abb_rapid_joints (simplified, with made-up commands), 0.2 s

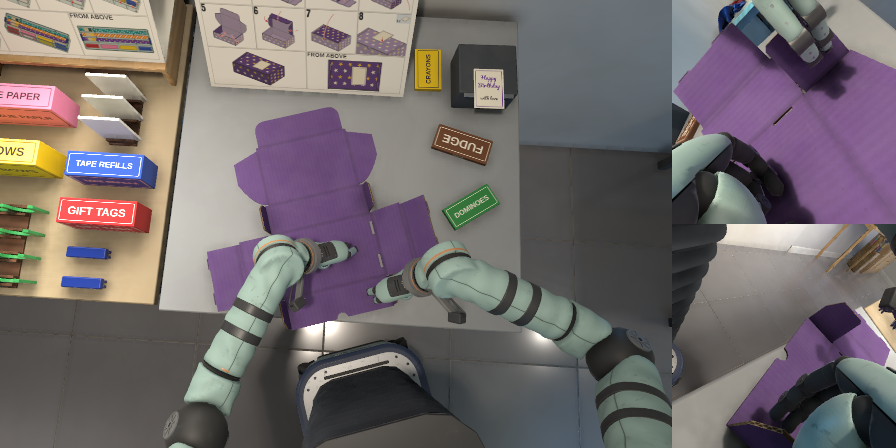R joints 28 35 -43 105 85 -87 -11, 363 -98 823, -1 -14 -99, 5 99 -14, 26, tips 13 20 105, 18 58 105, 4 59 105. L joints 39 13 -39 68 78 -72 -30, 460 -6 777, 1 0 -100, -14 99 0, 13, tips 12 -20 88, 15 -56 88, 5 -37 61. Torso joints 304. Base. Camera 350 17 1745, 18 -4 -98, -24 -97 0
T_ROB_R: MoveAbsJ [28.4,35.2,-42.8,105.1,84.9,-86.8,-11.2], v10, fine, tool0;
T_ROB_R: g_MoveTo 25.6;
T_ROB_R: Set_thumb [12.7,20.3,104.6];
T_ROB_R: Set_index [17.8,58.4,105.2];
T_ROB_R: Set_middle [3.6,58.6,105.1];
T_ROB_L: MoveAbsJ [38.8,12.6,-39.3,68.0,78.3,-71.6,-29.6], v10, fine, tool0;
T_ROB_L: g_MoveTo 13.3;
T_ROB_L: Set_thumb [12.3,-20.4,87.9];
T_ROB_L: Set_index [14.8,-56.0,88.2];
T_ROB_L: Set_middle [5.5,-36.6,61.0];
Set_torso [304.3];
Set_base [0.0,0.0,0.0];

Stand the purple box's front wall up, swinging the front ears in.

T_ROB_R: MoveAbsJ [28.6,35.2,-42.7,104.9,85.0,-86.7,-11.3], v10, fine, tool0;
T_ROB_R: g_MoveTo 24.7;
T_ROB_R: Set_thumb [12.7,21.6,104.6];
T_ROB_R: Set_index [17.8,57.8,105.2];
T_ROB_R: Set_middle [3.6,57.8,104.6];
T_ROB_L: MoveAbsJ [38.6,11.7,-39.3,65.4,78.2,-70.2,-31.8], v60, fine, tool0;
T_ROB_L: g_MoveTo 16.5;
T_ROB_L: Set_thumb [13.6,-18.9,90.8];
T_ROB_L: Set_index [13.7,-59.2,91.2];
T_ROB_L: Set_middle [5.5,-36.6,61.1];
Set_base [0.0,0.1,0.0];
